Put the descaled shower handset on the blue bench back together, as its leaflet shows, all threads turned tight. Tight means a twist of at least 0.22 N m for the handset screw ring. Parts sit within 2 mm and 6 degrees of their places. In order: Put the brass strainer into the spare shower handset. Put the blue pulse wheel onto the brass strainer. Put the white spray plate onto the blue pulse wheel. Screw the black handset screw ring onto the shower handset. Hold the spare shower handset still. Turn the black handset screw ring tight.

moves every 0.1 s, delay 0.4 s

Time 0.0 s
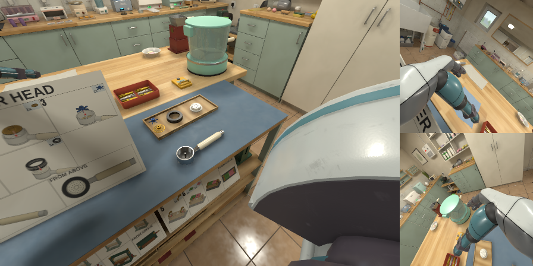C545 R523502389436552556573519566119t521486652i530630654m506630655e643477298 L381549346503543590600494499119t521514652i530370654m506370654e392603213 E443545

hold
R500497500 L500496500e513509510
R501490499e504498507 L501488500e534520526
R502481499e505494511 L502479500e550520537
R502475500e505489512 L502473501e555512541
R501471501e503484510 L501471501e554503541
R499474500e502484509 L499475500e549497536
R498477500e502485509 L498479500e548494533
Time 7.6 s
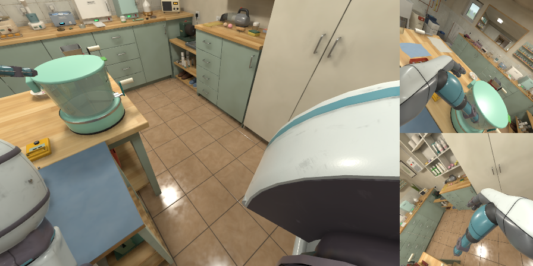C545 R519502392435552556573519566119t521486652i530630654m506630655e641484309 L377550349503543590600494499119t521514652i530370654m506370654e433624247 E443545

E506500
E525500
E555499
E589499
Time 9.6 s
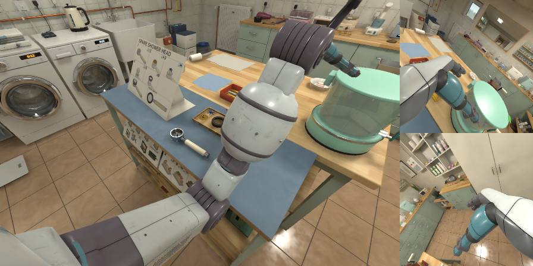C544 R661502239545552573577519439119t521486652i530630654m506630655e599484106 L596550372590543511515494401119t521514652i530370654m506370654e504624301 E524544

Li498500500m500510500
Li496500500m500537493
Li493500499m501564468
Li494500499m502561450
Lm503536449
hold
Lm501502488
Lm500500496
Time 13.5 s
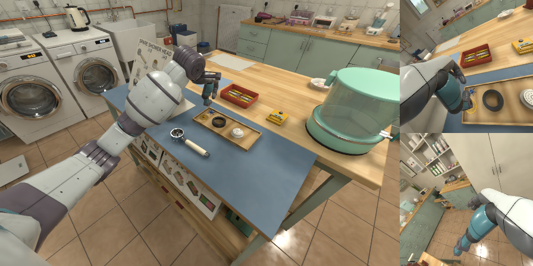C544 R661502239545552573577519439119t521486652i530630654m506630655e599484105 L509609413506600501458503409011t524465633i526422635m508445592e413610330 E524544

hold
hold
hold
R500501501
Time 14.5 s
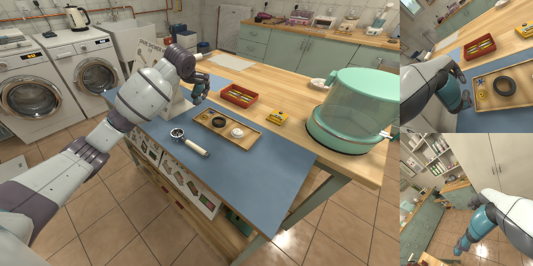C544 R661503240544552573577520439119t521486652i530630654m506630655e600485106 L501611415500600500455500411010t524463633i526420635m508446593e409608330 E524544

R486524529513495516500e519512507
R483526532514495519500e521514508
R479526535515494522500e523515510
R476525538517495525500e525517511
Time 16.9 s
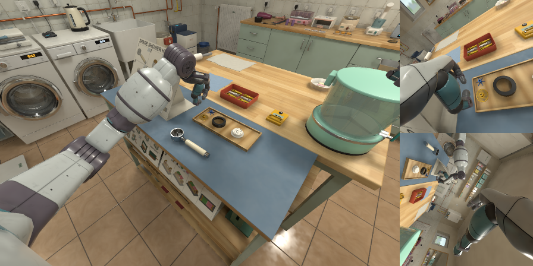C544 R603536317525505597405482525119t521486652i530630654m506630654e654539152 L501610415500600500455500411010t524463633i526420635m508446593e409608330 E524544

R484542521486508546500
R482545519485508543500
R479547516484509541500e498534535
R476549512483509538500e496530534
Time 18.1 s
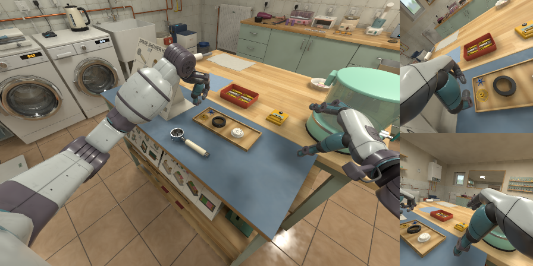C544 R579586338475571566540445574119t521486652i530630654m506630654e655579195 L501610414500600500455500411010t524463633i526420635m508446593e409608330 E524544

R479523493489505511500e494511516
R483519493490504508500
R486514494492503506500
R489511495493502505500
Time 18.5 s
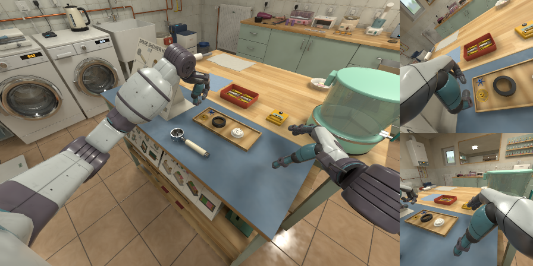C544 R567601336461575553558476578119t521486652i530630654m506630654e652587204 L501610415500600500455500411010t524463633i526420635m508446593e409608330 E524544

R493507497496501503500
R496504498498501501500
R499502499499500500500
hold
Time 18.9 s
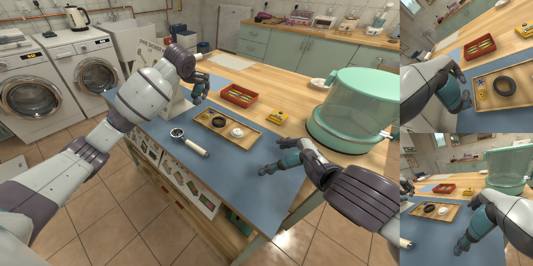C544 R559609332453576545565496576119t521486652i530630654m506630654e649592210 L501610414500600500455500411010t524463633i526420635m508446593e409608330 E524544

hold
hold
hold
Ri498500500m500484500
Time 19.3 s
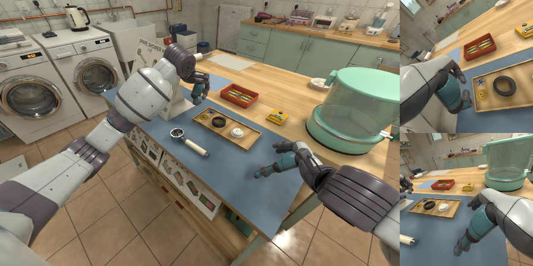C544 R557611332452576543566500575119t521486652i530630654m506630654e648593211 L501610414500600500455500411010t524463633i526420635m508446593e409608330 E524544

Ri495500500m500453488
Ri493500499m502432461
Ri494500499m503444442
Rm503472453
hold
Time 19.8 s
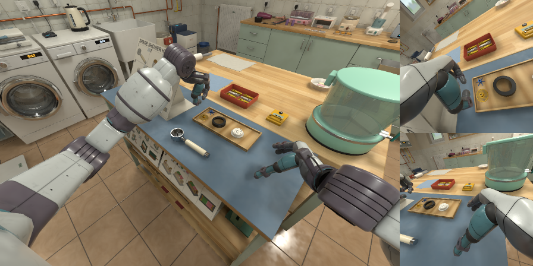C544 R557611332452577542566500575118t521486652i529630654m506620655e649593211 L501610414500600500455500411010t524463633i526420635m508446593e409608330 E524544

Rm500499493
hold
hold
hold
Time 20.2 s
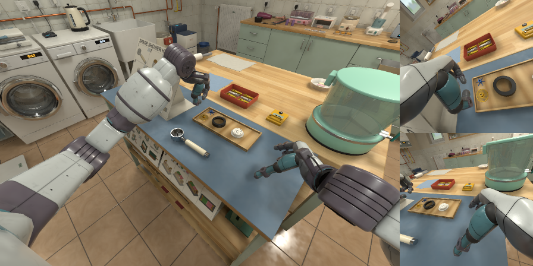C544 R557611332452577542566500575085t521486652i522629653m509555597e649593211 L501610414500600500455500411010t524463633i526420635m508446593e409608330 E524544

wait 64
L502509497500498500500
L504519495500496500500
L507531492500494500500
L508536492500493500500
L506534493500495500500
L503526497500497500500
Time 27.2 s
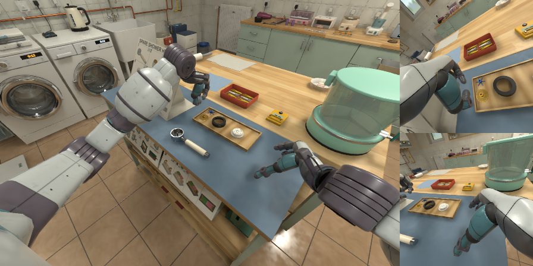C544 R557611332452577542566500575085t521486652i522629653m509554593e649593211 L502611414500600500456500410010t524463633i526420635m508446593e409609330 E524544

L501518499
L500514499
L500507500
hold
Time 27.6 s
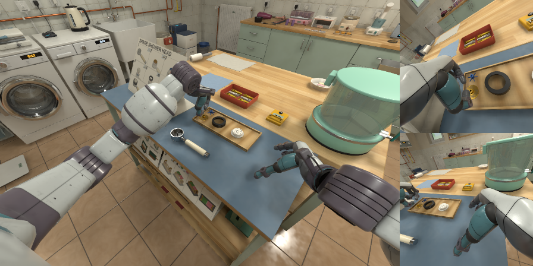C544 R557611332452577542566500575085t521486652i522629653m509554593e648593211 L504625411500600500464500407010t524463633i526420635m508446593e410616324 E524544

hold
hold
hold
hold
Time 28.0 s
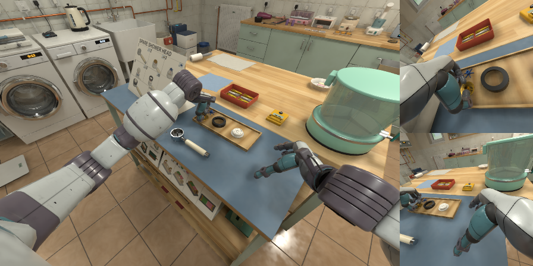C544 R557611332452577542566500575085t521486652i522629653m509554593e649593211 L504630411500600500464500407010t524463633i526420635m508446593e409618323 E524544

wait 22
L500499500t500498500i500501500
L500498500t500495500i500505500
L500498500
Li501505500
Lt500498500i501505500
Lt500498500i501505500
L500499500t500497500i500505500
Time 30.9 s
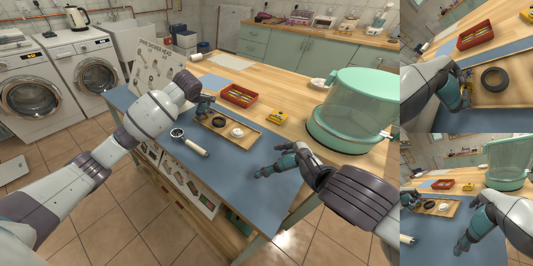C544 R557611332452577542566500575085t521486652i522629653m509554593e649593211 L505630411500600500464500407005t524460633i526423635m508446593e410617323 E524544

L500498500t500501499i500501499
L500498500t500499499i500501499m500500498
L500498500m500500496
Lt500498499i500502499
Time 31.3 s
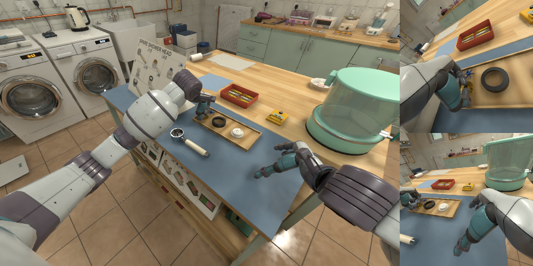C544 R557611332452577542566500575085t521486652i522629653m509554593e649593211 L505630411500600500464500407000t524458634i527428636m508446593e410617323 E524544

L500497500m500500496
L500494500m500500497
L500489500m500500497
L499483500
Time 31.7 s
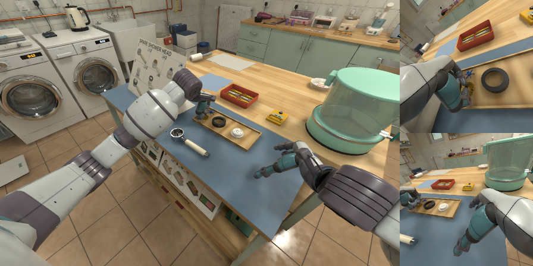C544 R557611332452577542566500575085t521486652i522629653m509554593e649593211 L505629411500600500464500407000t524457633i527429635m508446589e410617323 E524544

L497479498
L488477489
L476480478e473493494
L465488470
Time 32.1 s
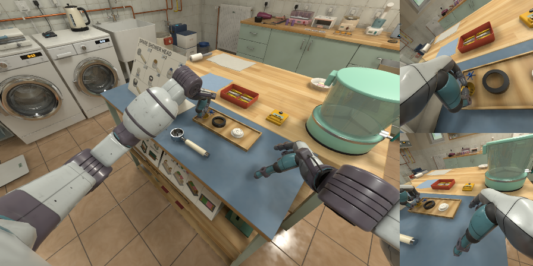C544 R557611332452577542566500575085t521486652i522629653m509554593e649593211 L505626411500600500464500407000t524457633i527429635m508445586e410616324 E524544

L458496465
L457501463
L457502463
L460502466
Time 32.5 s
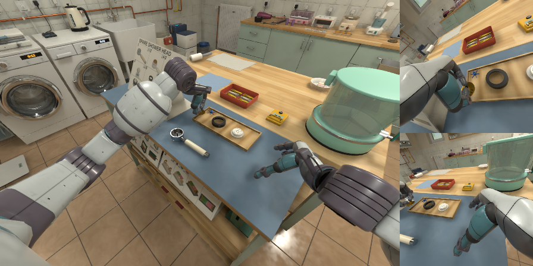C544 R557611332452577542566500575085t521486652i522629653m509554593e648593211 L496617404500600501464501407000t524457633i527429635m508446586e401613322 E524544

L463502469
L471501475
L480501483
L490501491
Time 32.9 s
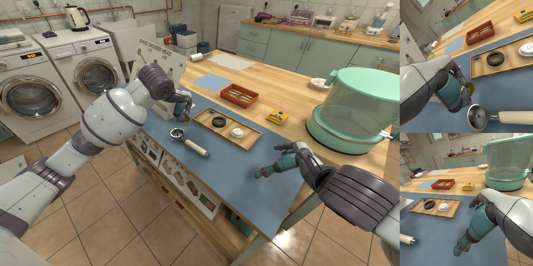C544 R557611332452577542566500575085t521486652i522629653m509554593e649593211 L479617389500600501464501407000t524457633i527429635m508446586e381612310 E524544

hold
hold
hold
hold
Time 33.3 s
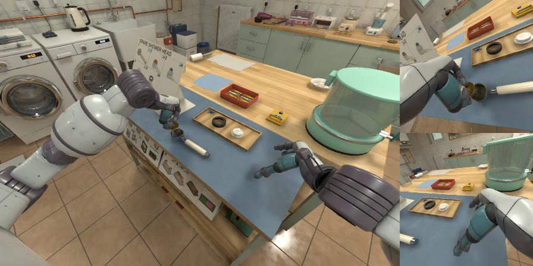C544 R557611332452577542566500575085t521486652i522629653m509554593e649593211 L470617381500600501464501407000t524457633i527429635m508446586e371610302 E524544

hold
hold
hold
hold
hold
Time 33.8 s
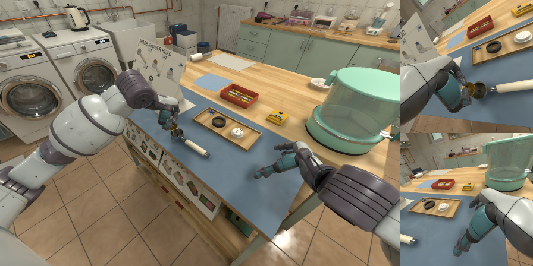C544 R557611332452577542566500575085t521486652i522629653m509554593e649593211 L470617381500600500464500407000t524457633i527429635m508446586e371610302 E524544

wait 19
L505502497
L510503494
L513505492
L512505493
L508507495
L503507498
L501507499
L500507499
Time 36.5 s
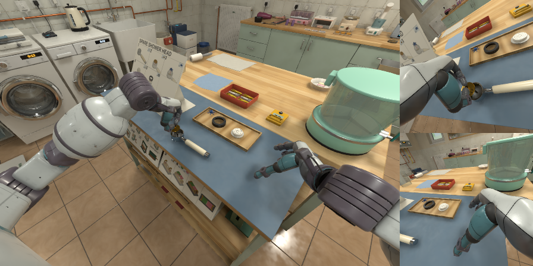C544 R557611332452577542566500575085t521486652i522629653m509554593e649593211 L473619379500600500464500407000t524457633i527429635m508446586e373611303 E524544

L500508499
L500508500
L500507501
L500506500
